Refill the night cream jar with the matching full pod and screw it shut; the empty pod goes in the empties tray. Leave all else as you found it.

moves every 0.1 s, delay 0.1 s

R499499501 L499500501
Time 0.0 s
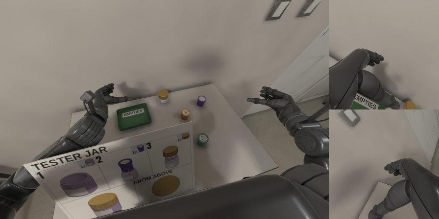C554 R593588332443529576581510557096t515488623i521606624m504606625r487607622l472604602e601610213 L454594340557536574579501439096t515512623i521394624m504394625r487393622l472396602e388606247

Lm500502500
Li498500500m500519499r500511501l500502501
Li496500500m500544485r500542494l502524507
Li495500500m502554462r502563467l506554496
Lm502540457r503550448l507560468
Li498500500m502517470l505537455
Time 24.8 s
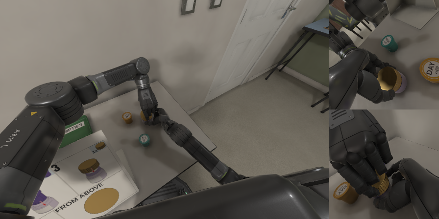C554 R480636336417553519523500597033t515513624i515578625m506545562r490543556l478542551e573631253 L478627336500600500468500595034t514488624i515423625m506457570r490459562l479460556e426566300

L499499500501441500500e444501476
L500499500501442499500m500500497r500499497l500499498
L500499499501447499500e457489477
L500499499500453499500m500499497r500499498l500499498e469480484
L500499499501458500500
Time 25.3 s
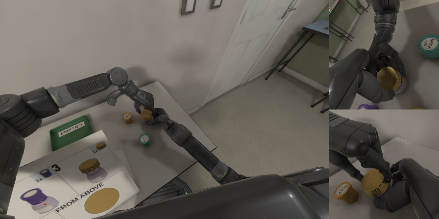C554 R481636336417553519523500597033t515513624i515578625m506545562r490543556l478542551e573631253 L479627336499600500400499510034t514488624i515423625m506457565r490459558l479459553e401565290

L500499499501462500500
L500499499501466500500t504477497m500499499r499499499l500499499
L500500499500468500500e493495495
L500500499500467500500
L499500498500465500500
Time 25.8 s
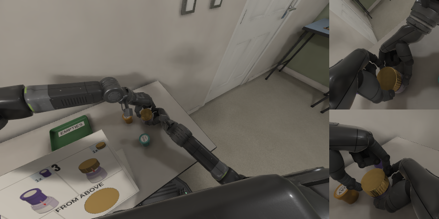C554 R481636336417553519523500597033t514513624i515578625m506545562r490543556l478542551e573631253 L479626336500600500416500445035t514488625i515423625m506455563r490458556l478458551e394556286

L500500499501465501500
L500500499501460501500
L500500499500452501500
L500499499500445501500e533518519
L501499499500442501500
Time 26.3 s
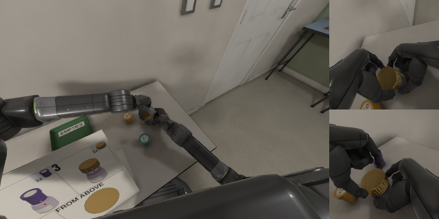C554 R481636336417553519523500597033t515513624i515578625m506545562r490543556l478542551e573631253 L478626337501600499473500404034t515488625i515422625m506455563r490458556l478458551e397564288

L501499499501441502500
L501499499500441502500e551515520
L501499499500441502500e552495521
L501499499499441501500e550475521
L500499499500447502500e544470517
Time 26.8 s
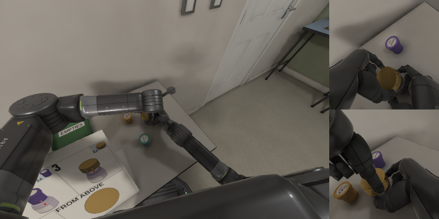C554 R481636336417553519523500597033t515513624i515578625m506545562r490543556l478542551e573631253 L478626336501600500563499423034t515488625i515422625m506455562r490458556l478458551e420570298

L500498499500458502500e533476511
L500497499500472501500e522483506
L499496499499487500500t501478496
L499496500499496500500e504491501
L499498500e502494501
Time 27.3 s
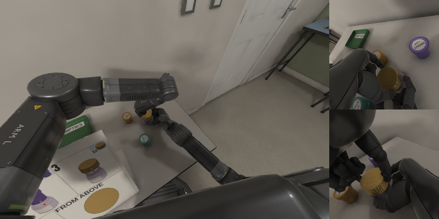C554 R481636336417553519523500597033t515513624i515578625m506545562r490543556l478542551e573631253 L478626336500600500599500487035t516488625i515423625m506455562r490458556l478458551e434560303

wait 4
R500499500
Rt499532492
hold
Rt499521496i503480496 L500498499t500474495i503526494
R499500499t500505500i501495500 L500493499t501473495e499493500
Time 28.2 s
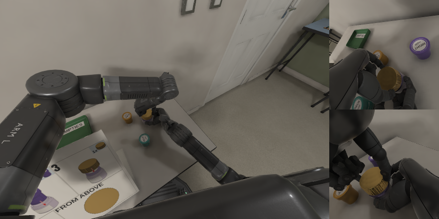C554 R481636336417553519523500597033t514513624i515578625m506545562r490543556l478542551e573631253 L478625336500600500599500487035t515488624i515423625m506455562r490458556l478458551e434558303

R499500499500499500500t500499500i500501500 L499487500501500500500i504527494e500485501
Rt500499500i499501500 L495480501502500500500e496475500
R499500500500498500500t500498500i500501500 L487474504504500501500e490467498
R499499500t500498500i500502500 L471468510508500501500e477463494
R499498499t500494500i500506500m500499503r500499502l500499501 L457466516513500501500e465468490
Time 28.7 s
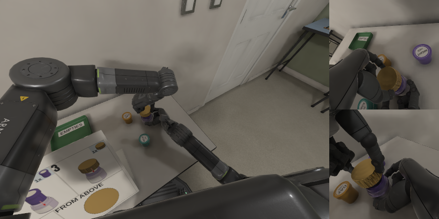C554 R480636336417553518522500598036t515511624i515581625m506545562r490543556l478542551e574631253 L477619336500600502599500487034t514488624i516423625m506455562r490458556l478458551e433548303

R499494499t500493500i500509500m500499507r500497503l500500503 L448466518517500502500e459473486
R499491499t500495500i500506500m500498507r500498506l500499504 L445467519519500503500e456476482
R499485500m500500506r500499504l501497504 L445467519521500503500e458479479
R500483500500498497500m500500505l501498505 L447469519520500503500e460482477
R499482501499490492500r500500502 L448469519518499502500e462487476
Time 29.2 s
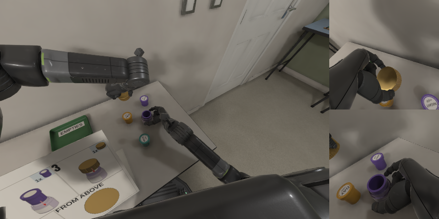C554 R481633336417553518521500598047t515504624i515589625m506543570r490540561l478540555e574631255 L450600348496594533599508488034t514488624i517423625m506455562r490458556l478458551e412534295

R498482502499482486500r500500502 L453472518515499502500t504473495e466495478
R497482504500474479500t500501500m500500501r500500502l500500502 L465480514510500502500
R496482504501471476500r500500502 L476486510506500501500
R495487503502475480500r500500502 L489493504
R494492501502482486500 L497497500
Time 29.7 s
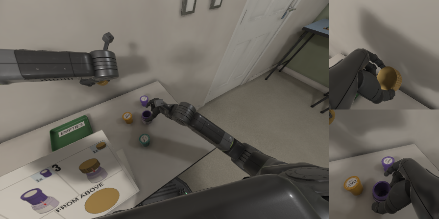C554 R480625336434575492487499599047t515504624i515589625m506543574r490540564l478539560e581619283 L429588357493584553599513491034t515488624i516423625m506455562r490458556l478458551e397531285

R497496500501490493500r500500501
R499498499
hold
hold
hold
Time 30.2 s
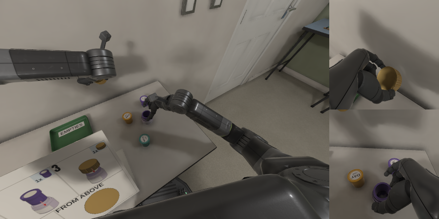C554 R479623336446582483470500595046t515504624i515589625m506543574r490540566l478539560e580613292 L428587357493584554599513492034t515488624i516423625m506455562r490458556l478458551e396531284

hold
L501499499
hold
L501499499
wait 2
R501506499t500501500
R501513500t500505500i500496500
R501514500
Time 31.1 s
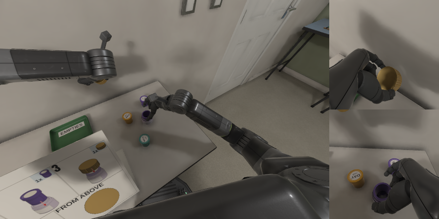C554 R479624336446582483470500595046t515504624i515589625m506543574r490540566l478539560e581613292 L428587357493584554599513492034t515488624i516423625m506455562r490458556l478458551e397531285

R500510499t500502500i500498500
Rt501510500i501490500m500500499r500500499l501500498 Lt504473495i501527493
Rt500502500i500497500m500501500r499500500l501500500
Rt501511499i501489499m500500498r500500498l500500498
Rt500496500i500504500m500500501r500500501l500500501
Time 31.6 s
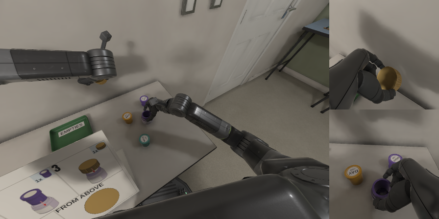C554 R479629336446582483470500595034t515513625i515581626m506543573r490540565l479539559e581615290 L428587357493584554599513492034t516488624i515423625m506455562r490458556l478458551e396531285

Rt500499500i500498500
R500499500t500502500i500496500r500500501l500500501 Lt500473495
R500499500500499500500t500514498i501485498m500500498r500501498l500500498
Rt500502500i500499500m500501500r500501500l501500500
R501499500500499500500t500504500i500496500 Lt499473495
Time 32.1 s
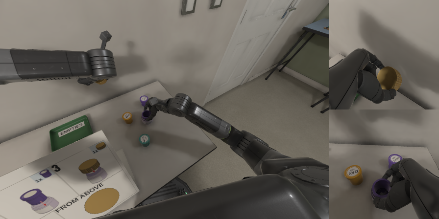C554 R479629336446582483470500595028t515516624i516575625m506543574r490540565l478539559e581615290 L428587357493584554599513492034t517488624i513423625m506455562r490458556l478458551e397531285

R501499500501499500500t501513499i501487498m500500498r500500499l500500499
R500499500501498500500t501522496i502478495m500500497r500500497l500500497
Rt501523495i502478494m500500497
Rt501525495i502476494m500500497r500500497l501501497
R501495499i503477494m500500497r500500497
